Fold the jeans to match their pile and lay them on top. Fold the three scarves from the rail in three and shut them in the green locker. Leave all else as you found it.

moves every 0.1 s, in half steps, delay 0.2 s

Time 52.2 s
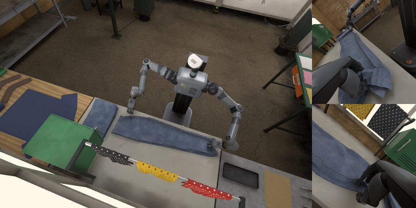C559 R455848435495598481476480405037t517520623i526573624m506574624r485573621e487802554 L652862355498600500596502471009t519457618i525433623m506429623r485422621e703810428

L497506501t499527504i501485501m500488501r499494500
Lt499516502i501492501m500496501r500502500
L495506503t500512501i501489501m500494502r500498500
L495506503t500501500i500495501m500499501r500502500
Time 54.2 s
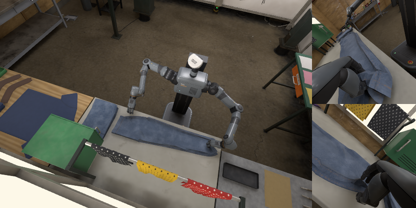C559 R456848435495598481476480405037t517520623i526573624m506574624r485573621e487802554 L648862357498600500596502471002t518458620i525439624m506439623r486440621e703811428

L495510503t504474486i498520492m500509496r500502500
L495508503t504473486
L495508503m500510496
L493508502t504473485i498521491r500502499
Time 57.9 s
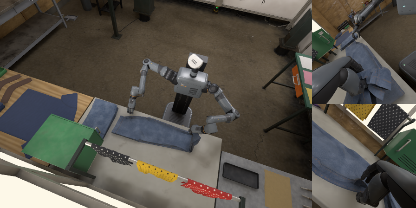C559 R456848434495598481476480405037t517520623i526573624m506574624r485573621e487802554 L597818372506600499595494470000t517456621i525440625m506440624r487446621e683801407

L437510519496500492500
L437518519497502491500e450492479
L439524520497500491500
L441528520497500491500
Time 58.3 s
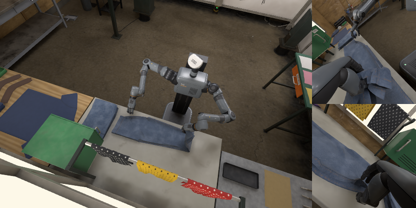C559 R456848434495598481476480405037t517520623i526573624m506574624r485573621e487802554 L583819376512599497595487471000t517456621i525440625m506440624r487446621e672800402

L441532519497500491500
L444534517496500492500
L446534518496500492500
L448536517495500490500
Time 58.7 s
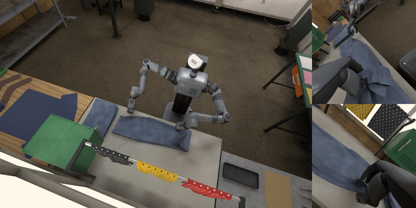C559 R456848434495598481476480405037t517520623i526573624m506574624r485573621e487802554 L568825380521598495593478471000t517457621i525440625m506440624r487446622e660800398

L450540517496500488500
L453542516495502490500
L455544515495502490500
L460542514497500491500
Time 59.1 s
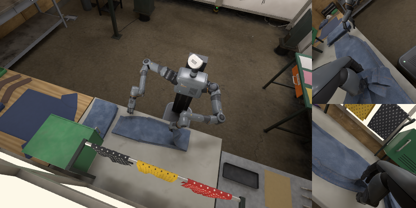C559 R456848434495598481476480405037t517520623i526573624m506574624r485573621e487802554 L556833384529595492591470472000t517457621i525440625m506440624r487446622e648801397

L467538512498500493500
L477528507497500495500
L485520506497500497500
L492510504
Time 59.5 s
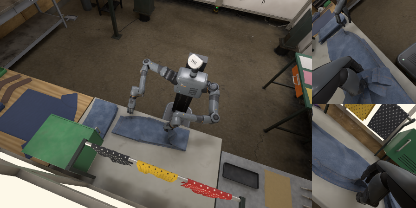C559 R455848434495598481476480405037t517520623i526573624m506574624r485573621e487802554 L547843387536593490588463472000t517457621i525440625m506440624r487446622e637803398

hold
hold
hold
hold
hold
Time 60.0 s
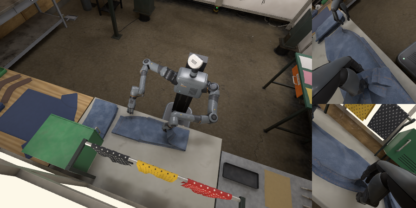C559 R456848434495598481476480405037t517520623i526573624m506574624r485573621e487802554 L545846387537592489588461473000t517457621i525440625m506440624r487446622e634803399

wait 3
L495504503501500498500
L489510503499500497500
L482518504497500495500
L477524507497500495500
L475524506499500496500
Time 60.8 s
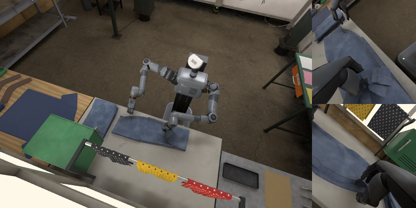C559 R456848434495598481476480405037t517520623i526573624m506574624r485573621e487802554 L544847387538592488588460473000t517457621i525440625m506440624r487447622e633803399

L475522505499500496500
L479520506
L484518505
L488514504
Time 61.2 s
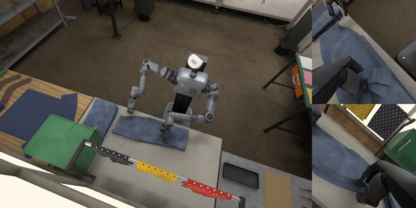C559 R456848434495598481476480405037t517520623i526573624m506574624r485573621e487802554 L539852389542590488586457473000t517457621i525440625m506440624r487447622e626804401

L491510503
hold
hold
hold
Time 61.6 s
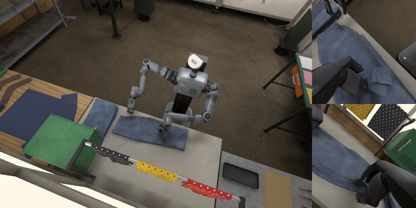C559 R456848434495598481476480405037t517520623i526573624m506574624r485573621e487802554 L536855389542590488586456473000t517457621i525440625m506440624r487447621e623805402

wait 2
Lt504475487i498520491m500509496r500498500
Lt501497498i500504497m500497499r499488501
Lt500521503i501487500m500485500r498482500
Lt500528503i502482500m500482500r498479500
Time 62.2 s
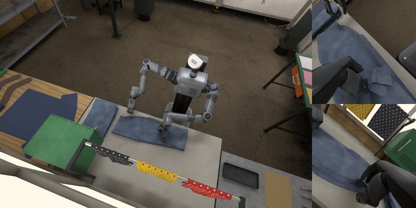C559 R456848434495598481476480405037t517520623i526573624m506574624r485573621e487802554 L536856389542590488586457473000t517457621i525440625m506440625r487446622e623805402

Lt500531502i502481500m500483500r499487499
Lt500516501i501490500m500492500r499491499
L500500500t500505500i500498500m500498500
hold
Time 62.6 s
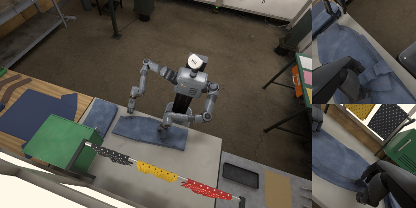C559 R456848434495598481476480405037t517520623i526573624m506574624r485573621e487802554 L536855389542590488586457473046t517484624i526422625m506422624r485424621e623805402

hold
hold
L497500501499500502500
L492498504502500507500
L485496506504500514500
